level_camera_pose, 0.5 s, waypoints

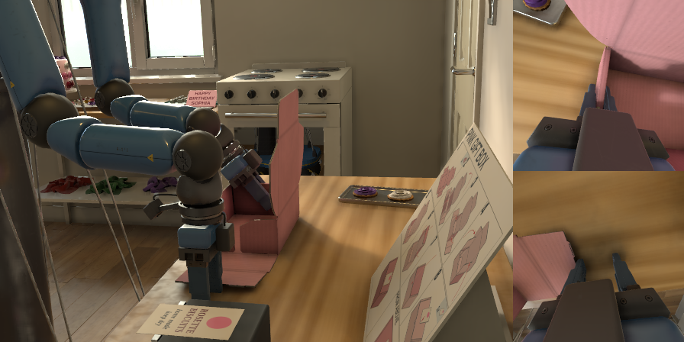R -96 423 891, 0 100 0, -24 0 -97, 51. L 11 401 1293, 62 77 -14, -24 1 -97, 14. Base. Camera 435, -1 25 97, 100 4 0
R476606473500600500476500403051 L503600573562577486476501403014 B500500500

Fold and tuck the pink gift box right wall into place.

R477599478500600500476500403051 L503602574562577486477501403010 B500500499
